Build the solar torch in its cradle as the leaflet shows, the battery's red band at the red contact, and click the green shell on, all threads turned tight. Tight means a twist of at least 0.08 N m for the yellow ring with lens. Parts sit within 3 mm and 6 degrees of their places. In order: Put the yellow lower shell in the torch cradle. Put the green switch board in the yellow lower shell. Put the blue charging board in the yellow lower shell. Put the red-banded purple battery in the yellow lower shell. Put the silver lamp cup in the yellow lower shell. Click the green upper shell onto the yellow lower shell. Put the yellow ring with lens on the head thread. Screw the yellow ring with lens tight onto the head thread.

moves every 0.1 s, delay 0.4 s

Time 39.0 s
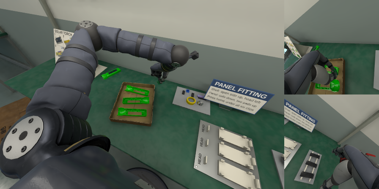C548 R645564237500600500560500580096t515488623i521606624m504606625r487607622l472604602e604532144 L523596362500600500537500407001t515464625i516442626m507455564r490458558l478459552e456538348 E537548

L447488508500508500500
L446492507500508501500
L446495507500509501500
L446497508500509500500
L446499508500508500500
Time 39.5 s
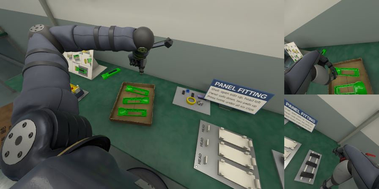C548 R645564237500600500560500580096t515488623i521606624m504606625r487607622l472604602e604532143 L496585365501600500522500403001t515464625i516442626m507455564r490458558l478459552e423538341 E537548

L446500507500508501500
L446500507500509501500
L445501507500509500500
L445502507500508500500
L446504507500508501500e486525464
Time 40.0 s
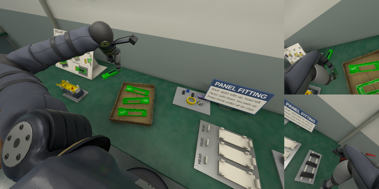C548 R645564237500600500560500580096t515488623i521606624m504606625r487607622l472604602e604532144 L467583370500600500507500400001t515464625i516442626m507455564r490458558l478459552e396553322 E537548

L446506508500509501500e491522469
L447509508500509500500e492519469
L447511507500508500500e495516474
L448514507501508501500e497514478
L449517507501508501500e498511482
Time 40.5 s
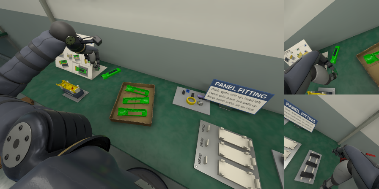C548 R645564237500600500560500580096t515488623i521606624m504606625r487607622l472604602e604532144 L438584374500600500491500400001t515464625i516442626m507455564r490458558l478459552e383567300 E537548

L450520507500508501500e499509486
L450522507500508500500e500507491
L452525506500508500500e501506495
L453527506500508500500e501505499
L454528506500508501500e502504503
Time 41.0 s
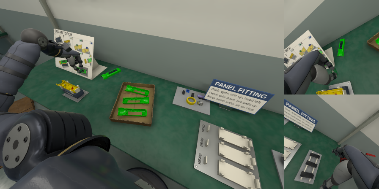C548 R645564237500600500560500580096t515488623i521606624m504606625r487607622l472604602e604532144 L409591378500600500476500403001t515464625i516442626m507455564r490458558l478459552e380575286 E537548

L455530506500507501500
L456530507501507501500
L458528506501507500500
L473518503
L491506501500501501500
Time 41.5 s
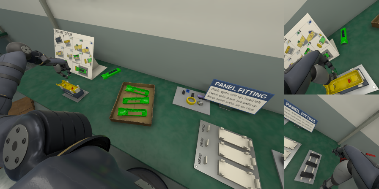C548 R645564237500600500560500580096t515488623i521606624m504606625r487607622l472604602e604532144 L384606381501600499462500408001t515464625i516442626m507455564r490458558l478459552e381579285 E537548

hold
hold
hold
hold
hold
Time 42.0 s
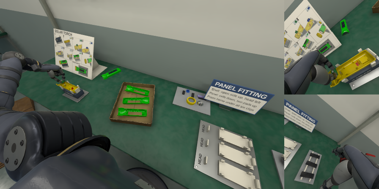C548 R645564237500600500560500580096t515488623i521606624m504606625r487607622l472604602e604532143 L370616383501600500455500411001t515464625i516442626m507455564r490458558l478459552e382578290 E537548

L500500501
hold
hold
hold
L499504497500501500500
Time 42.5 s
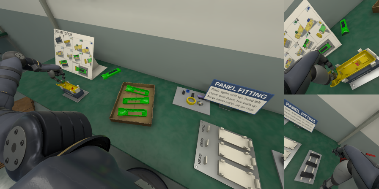C548 R645565237500600500560500580096t515488623i521606624m504606625r487607622l472604602e604532143 L370615383500600500455500411001t515464625i516442626m507455564r490458558l478459552e382578290 E537548

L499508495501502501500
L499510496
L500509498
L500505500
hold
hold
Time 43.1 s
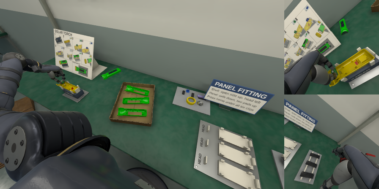C548 R645565237500600500560500580096t515488623i521606624m504606625r487607622l472604602e604532143 L369617382500600500454500411001t515464625i516442626m507455564r490458558l478459552e382579289 E537548

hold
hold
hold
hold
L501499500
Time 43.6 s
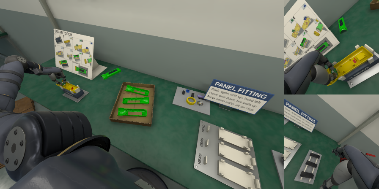C548 R645565237500600500560500580096t515488623i521606624m504606625r487607622l472604602e604532143 L369620382499600501454500411001t515464625i516442626m507455564r490458558l478459552e382579288 E537548

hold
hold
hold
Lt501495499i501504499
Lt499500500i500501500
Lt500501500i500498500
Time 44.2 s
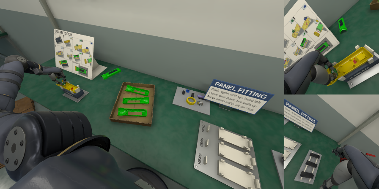C548 R645565237500600500560500580096t515488623i521606624m504606625r487607622l472604602e604532143 L370619382499600501454500411001t515464625i516442626m507455564r490458558l478459552e382579288 E537548

Lt500503500i499497500
Lt500504500i499496500
hold
Lm500500502r500500502l500500502
Lt500502500i500498500
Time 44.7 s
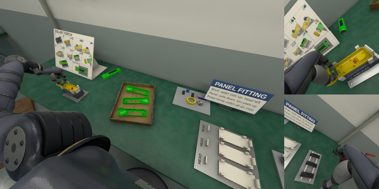C548 R645565237500600500560500580096t515488623i521606624m504606625r487607622l472604602e604532143 L370619382499600501454500411003t515466625i516440626m507455564r490458558l478459552e382579288 E537548

Lm500500502
Lt501503500m500500502r500501501l500501501
L500498500t500503500m500501501
L500494499i499498500
L500487500t500501500m500500502r500500502l501500501
L500481500t500498500i500501500l501501502
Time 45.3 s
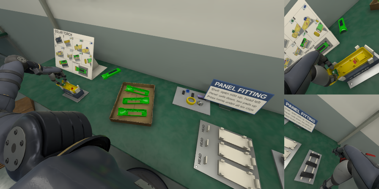C548 R645565237500600500560500580096t515488623i521606624m504606625r487607622l472604602e604532144 L370619382499600501454500411007t515468625i515438626m507455566r490458560l478459554e382579288 E537548

L500482500i500501500m499499503r500500503l501501504
Lm499500502
L500498500m500500502r500500502
Lm500500502r500500502l500500502
Lm500500502
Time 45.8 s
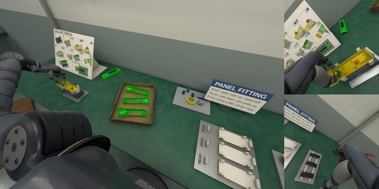C548 R645565237500600500560500580096t515488623i521606624m504606625r487607622l472604602e604532143 L370614382499600501454500411010t515471625i515436626m507456569r490459562l479460555e382578289 E537548

L512498499500503500500t500502500i500498500m500500502r500500502e501505499
L534494499501507500500
L550492499501510500500m500500502
L555491499501511501500m500501501
L555491499502511501500
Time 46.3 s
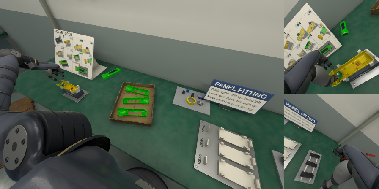C548 R645565237500600500560500580096t515488623i521606624m504606625r487607622l472604602e604532143 L370612382499600501453500412008t515469625i515437626m506456572r490459565l479461560e382577289 E537548

L554491498502511500500e501502501
L554491498501511499500e502502506
L554491499501511500500e502499509
L555491500501511500500e502495512
L555490499502511500500e502493514
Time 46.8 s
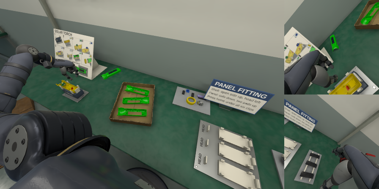C548 R645564237500600500560500580096t515488623i521606624m504606625r487607622l472604602e604532144 L397607382498600504438501422010t515471625i515435626m507456574r491459566l479461560e381578287 E537548

L554490499502511500500e503491517
L554491499501511500500e504489520
L554492499501511500500e505486522
L554493499502511500500e506485523
L554494499502510500500e509482527
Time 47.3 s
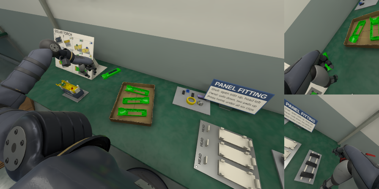C548 R645564237500600500560500580096t515488623i521606624m504606625r487607622l472604602e604531144 L426602381498600507423503436010t515471625i515435626m507457574r491459566l479461560e382577292 E537548

L555495499502511500500
L555497499502511500500
L555500499501511500500
L554502498501511500500
L554503499502511500500
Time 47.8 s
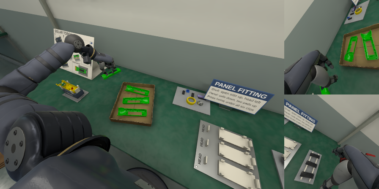C548 R645564237500600500560500580096t515488623i521606624m504606625r487607622l472604602e604532144 L455598380499600509412503453010t515471625i515435626m507457574r491459566l479461560e386569304 E537548

L554506499502511500500
L555508499502511500500
L554509499501510500500
L553511499502510500500
L553512499502511500500
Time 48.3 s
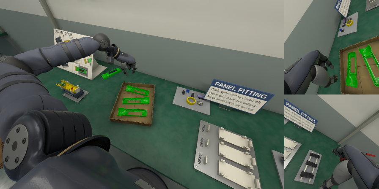C548 R645564237500600500560500580096t515488623i521606624m504606625r487607622l472604602e604532143 L485599380500599513404503473010t515471625i515435626m507457574r491459566l479461560e396554321 E537548

L553513499502511500500
L553514500502511499500e547493522
L553514500502511500500
L552514499502510500500
L552514498501510500500
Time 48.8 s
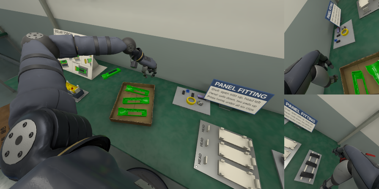C548 R645564237500600500560500580096t515488623i521606624m504606625r487607622l472604602e604532144 L514605379501599515400502493010t515471625i515435626m507457574r491459566l479461560e417543338 E537548

L552514499502510500500
L553514500502511500500e554513507
L553514499502511500500
L553513499502510500500
L552514499502510500500
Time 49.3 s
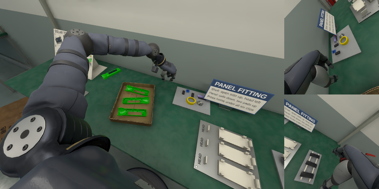C548 R645565237500600500560500580096t515488623i521606624m504606625r487607622l472604602e604532143 L543613378504599517401502512010t515471625i515435626m507457574r491459566l479461560e444544348 E537548

L552514500502511500500
L540511499502508500500
L520505500501504500500
hold
hold
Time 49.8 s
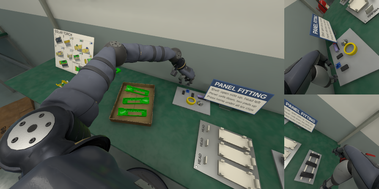C548 R645565237500600500560500580096t515488623i521606624m504606625r487607622l472604602e604532143 L572621378507598518405500532010t515471625i515435626m507457574r491459566l479461560e474554349 E537548

hold
hold
L500508500
L500516500e502506498
L500518501
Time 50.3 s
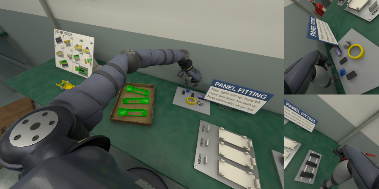C548 R645565237500600500560500580096t515488623i521606624m504606625r487607622l472604602e604532143 L580623378508598519407500538010t515471625i515435626m507457574r491459566l479461560e487559345 E537548

L500514502
L500513501
L500512501
L500508501
hold
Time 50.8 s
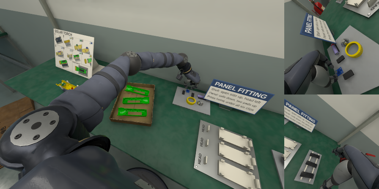C548 R645564237500600500560500580096t515488623i521606624m504606625r487607622l472604602e604532143 L580628378508598519407500538010t515471625i515435626m507457574r491459566l479461560e488562344 E537548

hold
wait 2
Lt500495500i501505500
Lt500494500i501506500
Lt499494500i500506500
Lt500494500i500506500
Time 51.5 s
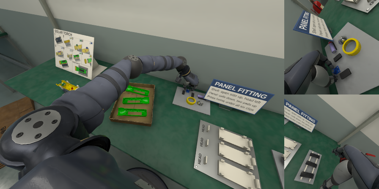C548 R645564237500600500560500580096t515488623i521606624m504606625r487607622l472604602e604532144 L580632379508598519407500538010t515471625i515435626m507457574r491459566l479461560e489565343 E537548

Lt500498499i500502499
Lt501495498i501506498m500500499r500500499l500500499
Lt501491496i502510496m500500497r499500497l501500497
Lt501491497i501509497
Lm500500497r500500497l501500497
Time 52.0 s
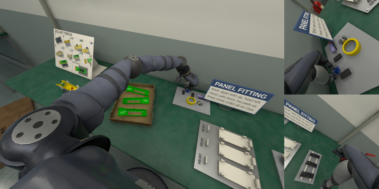C548 R645564237500600500560500580096t515488623i521606624m504606625r487607622l472604602e604532144 L580632379508598519407500537001t515465625i516441626m507457574r491459566l479461560e489565343 E537548

Lt501491498m500500497r500500497l501500497
Lm500500497
Lm500500497r500500497l500500498
hold
L500498500m500500497r500499497l500500498
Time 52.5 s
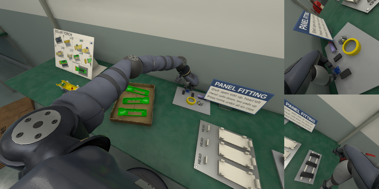C548 R645564237500600500560500580096t515488623i521606624m504606625r487607622l472604602e604532144 L580632379508598519407500537000t515465624i516442625m507456570r490459563l479461556e489565343 E537548

L500490500
L498481500m500500497r500499498l500499498
L489470499500498500500
L478462499500495500500m500499498r500499498l500499499e466468513
L467461500500493500500e458463512
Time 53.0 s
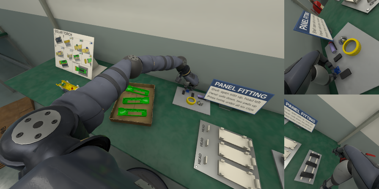C548 R645564237500600500560500580096t515488623i521606624m504606625r487607622l472604602e604532143 L580632378507598519407500538000t515465624i516442625m507456566r490459559l479461553e489565343 E537548

L461463498500491500500e451464508
L458465498500490500500r499499499l500499500e450467504
L458465498499491500500e453470500
L457466498499491500500e454472496
L456468497500490500500
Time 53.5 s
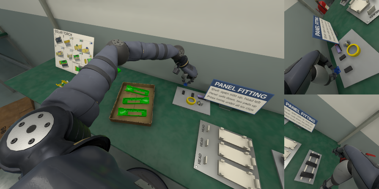C548 R645565237500600500560500580096t515488623i521606624m504606625r487607622l472604602e604532144 L569615378506598520405500530001t515465624i516442625m507455563r490458556l478460551e476552348 E537548

L454470498500489501500
L453473498499489501500
L451477498499489501500
L449481498500489501500e452495483
L448484498500489500500e452502481
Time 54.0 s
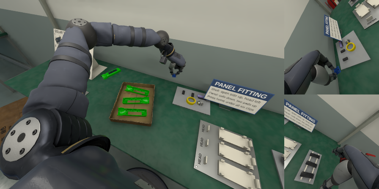C548 R645564237500600500560500580096t515488623i521606624m504606625r487607622l472604602e604532144 L546596377503598521401501512001t515465624i516442625m507455563r490457556l478459551e450536347 E537548

L447488498500488500500e453512480
L446493498499488501500e454522479
L446495499499488501500
L445498499500487501500
L445499498500487501500
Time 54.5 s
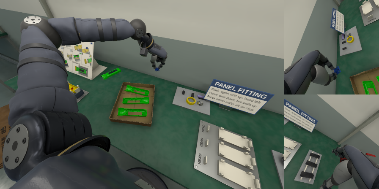C548 R645565237500600500560500580096t515488623i521606624m504606625r487607622l472604602e604532144 L519585376499598521400501491001t515465624i516442625m507455563r490457556l478459551e424533339 E537548

L445500498500488501500
L445500499500488501500
L445501499500487501500
L445501499499487501500
L445503499499488501500e485536470
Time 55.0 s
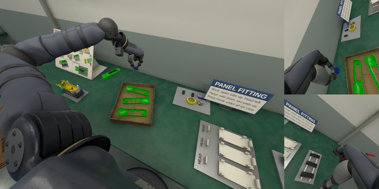C548 R645564237500600500560500580096t515488623i521606624m504606625r487607622l472604602e604532144 L489584375494598520405501468001t515465624i516442625m507455563r490457556l478459551e400547326 E537548

L445506499500488501500e488534470
L445509498500488501500e490531469
L445512498499488501500e492527469
L447513499500488501500e495525470
L447517499500488501500e496522469
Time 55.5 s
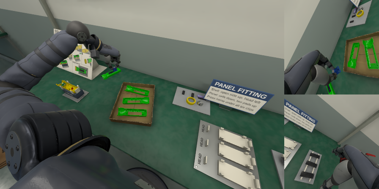C548 R645565237500600500560500580096t515488623i521606624m504606625r487607622l472604602e604532144 L460585374490598518415501447001t515465624i516442625m507455563r490457556l478459551e388567310 E537548

L449520498500488501500e497520469
L450522498500489501500e499518472
L451524498500489501500e500516473
L452526499500489500500e501514475
L454529499500489500500e502513477
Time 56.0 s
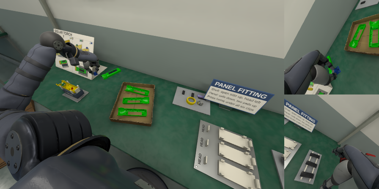C548 R645565237500600500560500580096t515488623i521606624m504606625r487607622l472604602e604532144 L431592373486598515429501429001t515465624i516442625m507455563r490457556l478459551e384582293 E537548

L454530498500490501500e503512479
L455531498500490501500e504511482
L458529498500490500500e504509486
L474518499500494500500
hold
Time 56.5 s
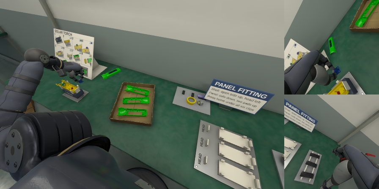C548 R645564237500600500560500580096t515488623i521606624m504606625r487607622l472604602e604532144 L405607372483598511445500416001t515465624i516442625m507455563r490457556l478459551e384590278 E537548

hold
hold
hold
L500503499
L500507499
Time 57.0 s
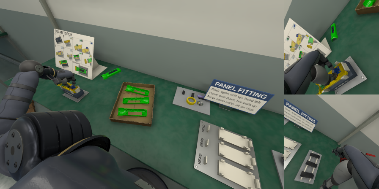C548 R645565237500600500560500580096t515488623i521606624m504606625r487607622l472604602e604532143 L391617371482598509455500411001t515465624i516442625m507455563r490457556l478459551e386594272 E537548

L500508499
L500507499
L500504500
hold
hold
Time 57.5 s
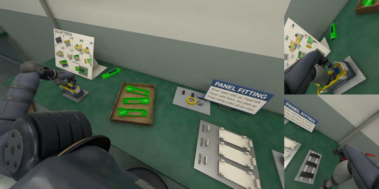C548 R645565237500600500560500580096t515488623i521606624m504606625r487607622l472604602e604532143 L391618371482598509455500411001t515465624i516442625m507455563r490457556l478459551e386594271 E537548

hold
Lt500495499i501504499
Lt499500500i500501500
Lt500501500i500499500
Lt500503500i499497500
Lt501503500i500497500
hold
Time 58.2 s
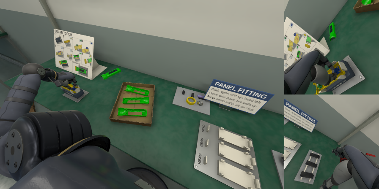C548 R645565237500600500560500580096t515488623i521606624m504606625r487607622l472604602e604532143 L391620371482598509455500411001t515465625i516442625m507455563r490457556l478459551e386595271 E537548

hold
Lt500502500
Li499499500
Lt500503500
L500498500i499498499
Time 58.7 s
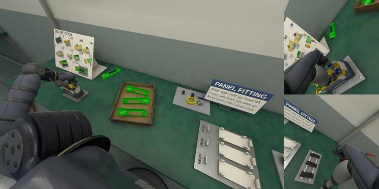C548 R645565237500600500560500580096t515488623i521606624m504606625r487607622l472604602e604532143 L391620371482598509455500411005t515468625i516439626m507455563r490457556l478459551e386595271 E537548

L500493500
L500487500i500499500
L500481500t500499500m500500502r500501502l500501502e498496505
L500483500m500500504r500502506l500501503
L500491500m500503506r500500505l501503504
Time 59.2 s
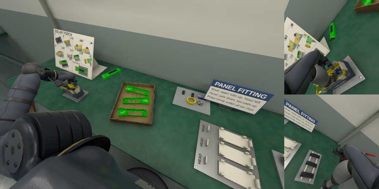C548 R645565237500600500560500580096t515488623i521606624m504606625r487607622l472604602e604532143 L391619371482598509455500411008t515470624i515438625m507455563r490457556l478459551e386595271 E537548

Lm499501507r500501503l501501505
Lm499499504r501502504
Lm500499504l500499503
Lt500501501i500498501r500500502
Lt500510502i500488502m499500513r500500501
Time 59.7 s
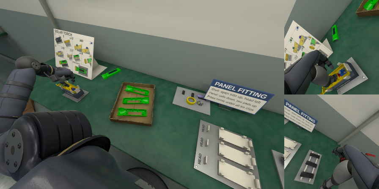C548 R645565237500600500560500580096t515488623i521606624m504606625r487607622l472604602e604532144 L391612371482598509455500411007t515469624i515437625m507457568r490458561l478461555e385593273 E537548

Lt500525502i501474502m498488534
Lt500536499i504466499m498459548r500500501
Lt500532496i507471496m499446538r500499501l501501501
Li507483496m502454517
Lm502473502
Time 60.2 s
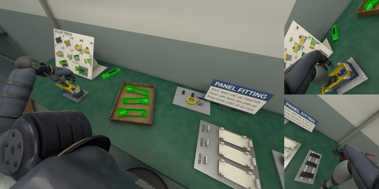C548 R645565237500600500560500580096t515488623i521606624m504606625r487607622l472604602e604532144 L391612371482598509455500411017t515475626i515429627m506457581r490460565l478460559e385593273 E537548

Li502498500
Lt500501500
hold
hold
hold
